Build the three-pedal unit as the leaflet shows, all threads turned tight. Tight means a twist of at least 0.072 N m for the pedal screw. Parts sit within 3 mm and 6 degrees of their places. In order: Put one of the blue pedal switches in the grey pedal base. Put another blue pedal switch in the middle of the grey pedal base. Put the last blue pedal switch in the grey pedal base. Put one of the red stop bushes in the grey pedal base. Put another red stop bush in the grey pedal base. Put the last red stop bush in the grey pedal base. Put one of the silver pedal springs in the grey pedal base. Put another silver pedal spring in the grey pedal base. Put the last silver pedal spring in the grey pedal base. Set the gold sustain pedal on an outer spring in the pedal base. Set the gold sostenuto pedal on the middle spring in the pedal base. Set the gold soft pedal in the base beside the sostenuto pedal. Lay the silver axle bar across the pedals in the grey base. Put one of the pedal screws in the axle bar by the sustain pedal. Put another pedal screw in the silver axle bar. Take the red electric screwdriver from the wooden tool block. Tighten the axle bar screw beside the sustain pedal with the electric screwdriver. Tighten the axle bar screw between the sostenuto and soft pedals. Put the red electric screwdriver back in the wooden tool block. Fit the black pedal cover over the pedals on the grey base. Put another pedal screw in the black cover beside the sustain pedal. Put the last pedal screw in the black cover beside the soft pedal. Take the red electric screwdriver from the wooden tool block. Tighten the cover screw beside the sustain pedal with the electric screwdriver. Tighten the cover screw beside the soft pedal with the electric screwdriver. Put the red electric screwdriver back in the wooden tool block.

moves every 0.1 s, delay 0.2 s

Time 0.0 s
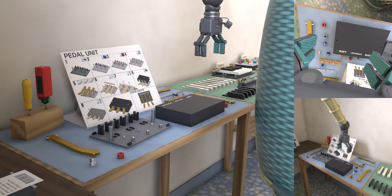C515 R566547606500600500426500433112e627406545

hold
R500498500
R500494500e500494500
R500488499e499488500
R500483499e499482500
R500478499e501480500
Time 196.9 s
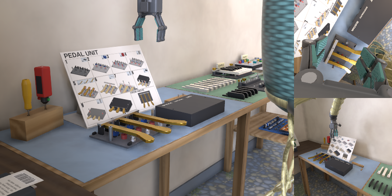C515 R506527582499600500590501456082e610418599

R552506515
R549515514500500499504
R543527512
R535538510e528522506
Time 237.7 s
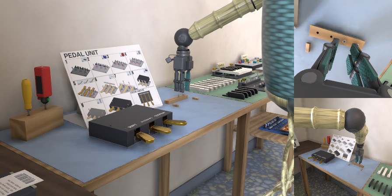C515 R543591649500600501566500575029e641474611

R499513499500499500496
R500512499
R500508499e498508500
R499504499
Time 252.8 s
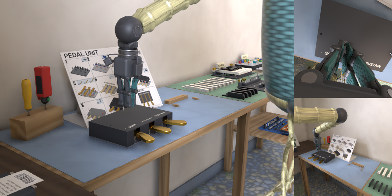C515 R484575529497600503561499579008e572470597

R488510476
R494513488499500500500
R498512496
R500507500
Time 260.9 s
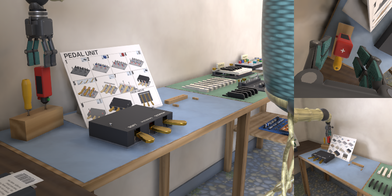C515 R408546555500600500589499454064e526470557

R501526499
R501524499500500500500
R500519500
R499512500
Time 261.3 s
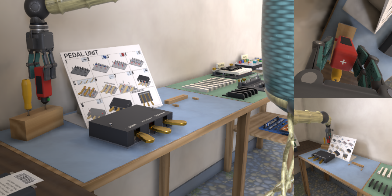C515 R408559555500600500589500454057e525476556

R500505500
hold
hold
hold
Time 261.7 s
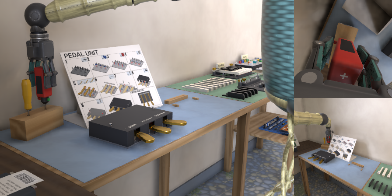C515 R408565555500600500589500454057e525480554

R500500499500500500460
R500500499500500500460
R500499500500500500460
R500499500500500500490
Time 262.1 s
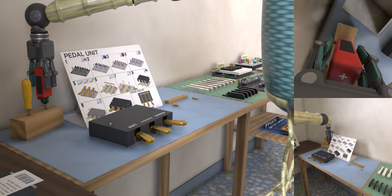C515 R408565555500600500589500454051e525480555

R500496500500500500490
R500490500500500500490
R500477500
R500463499
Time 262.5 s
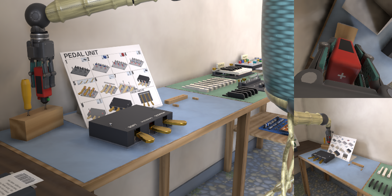C515 R408565555500600500589500454042e525480555

R503453499
R507450499
R519458498500498500500e520475525
R537477495500496500500
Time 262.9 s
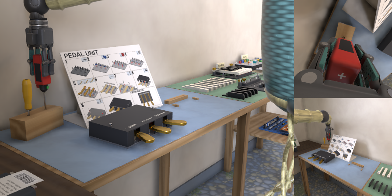C515 R408551554500600500589500454042e526471557

R549492494500495500500
R554497493499495499500
R554499493499495499500
R553500493499495499500
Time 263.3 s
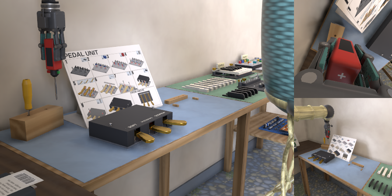C515 R422540552499600501591502459042e539461572

R553500495499495499500
R554500499499494499500
R554500502499494499500e542497527
R554500505500495499500
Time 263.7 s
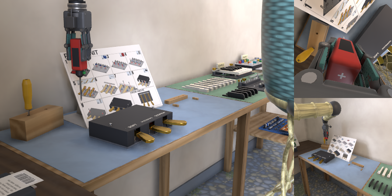C515 R445540550499600501594501466042e557456587

R553500508500495499500
R552500512500494499500
R552500515499494498500
R552500516499495499500e548501518
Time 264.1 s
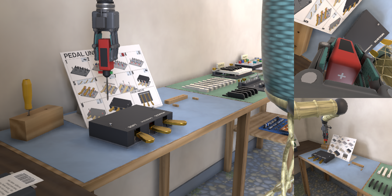C515 R465540551499600501596501473042e576454598

R551500518500495499500e551501517
R550500518500495499500e550501514
R544502516500495499500e545502511
R535506512500496499500
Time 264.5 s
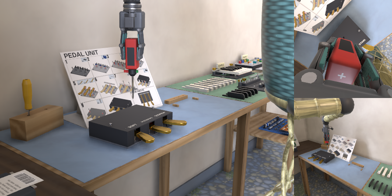C515 R490540558499600500598501482042e597453606

R522510508
R510512504500499499500
R503510501
hold
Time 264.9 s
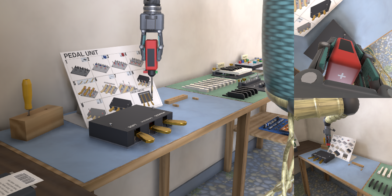C515 R506543564500600500599500487042e613455609

hold
R500498499
hold
R500500500
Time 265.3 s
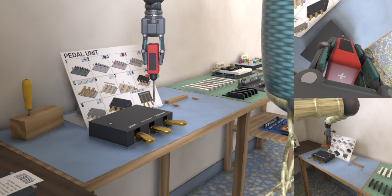C515 R506545564500600500599500487042e613456610

R499502500
R499503499
R499503499
R499503499
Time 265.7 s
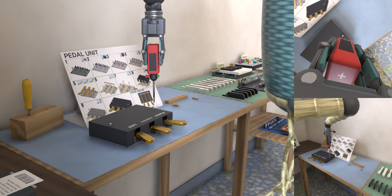C515 R506546565500600500599500487042e613456610

R499503500
R499504500
R500504499
R500504499
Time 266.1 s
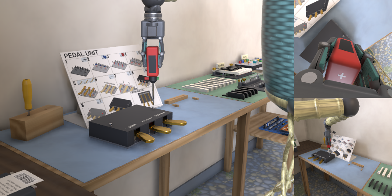C515 R506548564500600500599500487042e612457610

R500504499
R500504499
R501504499
R500499500500500500500
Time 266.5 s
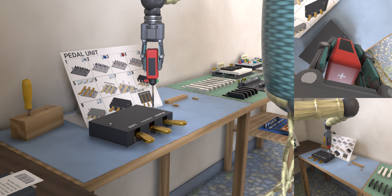C515 R506550564500600500599500487042e611458610

R500499500
hold
hold
hold
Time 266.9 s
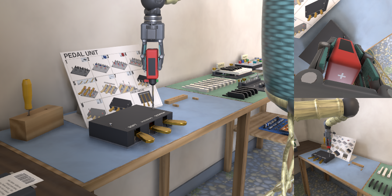C515 R506550564500600500599500488042e611458609

hold
hold
R500501499
R500503499
R501504499
